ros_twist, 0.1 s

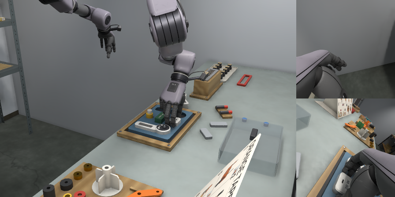R 80 -367 40, 0 -1 -100, -92 40 0, 51, tips 15 14 124, 23 80 125, 5 80 125, -11 41 63, -27 38 57. L 622 -33 134, 0 0 -100, -100 0 0, 96, tips 15 12 123, 26 -105 124, 5 -106 125, -16 -106 122, -40 -102 103. Base. Camera -952 -332 569, 92 6 -40, 7 -100 1

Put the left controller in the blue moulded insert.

right_twist: {linear: {x: 0.052, y: -0.006, z: 0.110}, angular: {x: 0.00, y: -0.09, z: -0.44}}
right_gripper: {position: 0.051}
right_thumb: {thumb_x: 0.000, thumb_y: 0.000, thumb_z: 0.000}
right_index: {index_x: 0.000, index_y: 0.000, index_z: 0.000}
right_middle: {middle_x: 0.000, middle_y: 0.000, middle_z: 0.000}
right_ring: {ring_x: 0.000, ring_y: 0.000, ring_z: 0.000}
right_little: {little_x: 0.000, little_y: 0.000, little_z: 0.000}
left_twist: {linear: {x: 0.000, y: 0.000, z: 0.000}, angular: {x: 0.00, y: 0.00, z: 0.00}}
left_gripper: {position: 0.096}
left_thumb: {thumb_x: 0.000, thumb_y: 0.000, thumb_z: 0.000}
left_index: {index_x: 0.000, index_y: 0.000, index_z: 0.000}
left_middle: {middle_x: 0.000, middle_y: 0.000, middle_z: 0.000}
left_ring: {ring_x: 0.000, ring_y: 0.000, ring_z: 0.000}
left_little: {little_x: 0.000, little_y: 0.000, little_z: 0.000}
cmd_vel: {linear: {x: 0.000, y: 0.000}, angular: {z: 0.00}}
